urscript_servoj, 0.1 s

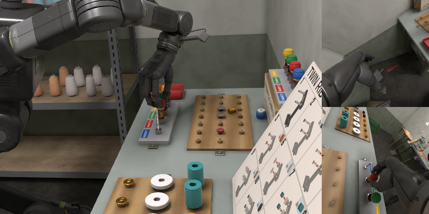R joints 126 31 -125 92 -63 109 5, 456 -258 82, -2 -3 -100, -71 -70 4, 20, tips 15 30 124, 24 63 125, 6 65 125, -10 43 56, -22 41 51. L joints 96 61 -55 122 73 -98 55, 468 253 196, 0 0 -100, -100 0 0, 96, tips 15 12 123, 21 -106 124, 4 -106 125, -13 -107 122, -28 -104 102. Torso joints 178. Base. Camera 363 -1309 508, 8 92 -39, 99 -12 -7
servoj([2.2061, 0.5400, -2.1802, 1.5999, -1.1062, 1.9077, 0.0902]) # right
rq_move(203) # right
set_thumb([0.015, 0.030, 0.124]) # right
set_index([0.024, 0.063, 0.125]) # right
set_middle([0.006, 0.065, 0.125]) # right
set_ring([-0.010, 0.043, 0.056]) # right
set_little([-0.022, 0.041, 0.051]) # right
servoj([1.6723, 1.0576, -0.9559, 2.1377, 1.2756, -1.7182, 0.9538]) # left
rq_move(0) # left
set_thumb([0.015, 0.012, 0.123]) # left
set_index([0.021, -0.106, 0.124]) # left
set_middle([0.004, -0.106, 0.125]) # left
set_ring([-0.013, -0.107, 0.122]) # left
set_little([-0.028, -0.104, 0.102]) # left
set_torso([0.178])
set_base([0.000, 0.000, 0.0000])

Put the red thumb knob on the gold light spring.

servoj([2.1828, 0.5772, -2.2138, 1.4390, -0.8464, 1.8750, 0.4489]) # right
rq_move(242) # right
set_thumb([0.017, 0.047, 0.119]) # right
set_index([0.023, 0.056, 0.123]) # right
set_middle([0.006, 0.057, 0.122]) # right
set_little([-0.021, 0.041, 0.051]) # right
servoj([1.6724, 1.0581, -0.9558, 2.1388, 1.2764, -1.7186, 0.9547]) # left
set_base([0.000, 0.000, 0.0003])
